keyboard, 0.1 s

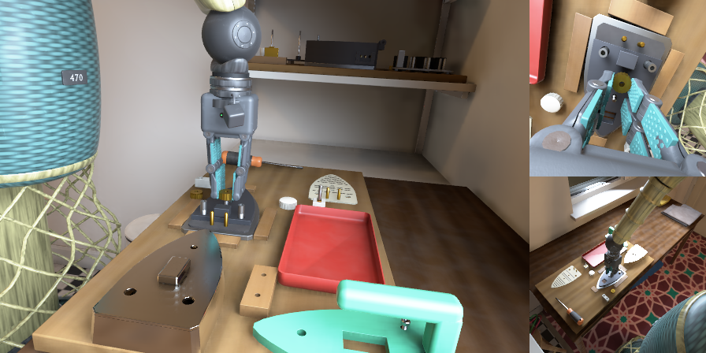R -48 205 576, 0 100 -1, -99 0 13, 22. Camera 280, 2 31 95, 100 -5 0

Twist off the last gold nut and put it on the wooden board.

> a2 r3 s3 x22
